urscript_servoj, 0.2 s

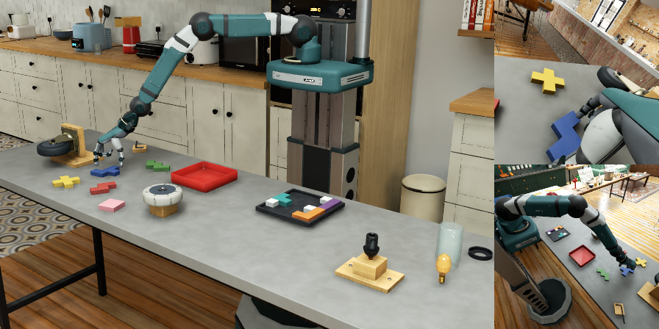R joints 44 80 66 -5 17, 576 -465 895, 16 9 -98, 54 -84 1, 51, tips 15 2 124, 15 91 125, 6 44 74. Torso joints 864. Base. Camera 1722 1195 1561, -71 -62 -33, -66 76 -1
servoj([0.7680, 1.3960, 1.1523, -0.0821, 0.2953])
rq_move(121)
set_thumb([0.015, 0.002, 0.124])
set_index([0.015, 0.091, 0.125])
set_middle([0.006, 0.044, 0.074])
set_torso([0.864])
set_base([0.000, 0.000, 0.0000])

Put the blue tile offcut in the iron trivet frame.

servoj([0.7523, 1.4014, 1.1114, -0.0217, 0.0162])
rq_move(120)
set_thumb([0.015, 0.001, 0.124])
set_index([0.015, 0.092, 0.125])
set_base([0.000, 0.000, -0.0006])
